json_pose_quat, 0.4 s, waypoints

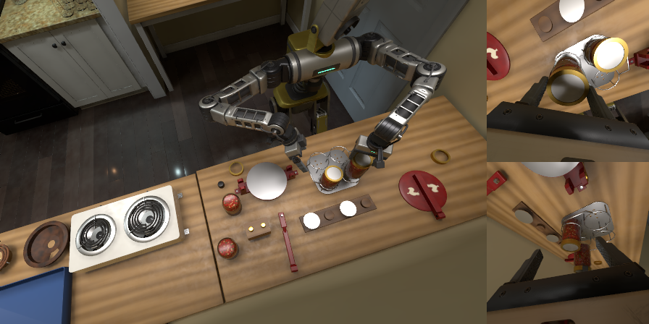R 418 -211 208, 35 41 -84, -91 36 -20, 102. L 489 8 188, 0 0 -100, -62 -78 0, 73. Base. Camera 767 -485 1030, -44 5 -89, 28 96 -9
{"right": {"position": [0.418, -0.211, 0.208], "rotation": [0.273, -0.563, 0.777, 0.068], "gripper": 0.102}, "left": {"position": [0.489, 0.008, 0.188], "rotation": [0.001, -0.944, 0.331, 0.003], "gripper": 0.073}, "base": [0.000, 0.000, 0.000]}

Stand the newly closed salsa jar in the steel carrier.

{"right": {"position": [0.434, -0.321, 0.205], "rotation": [0.150, -0.264, 0.948, 0.099]}, "left": {"position": [0.488, 0.008, 0.191], "gripper": 0.060}}
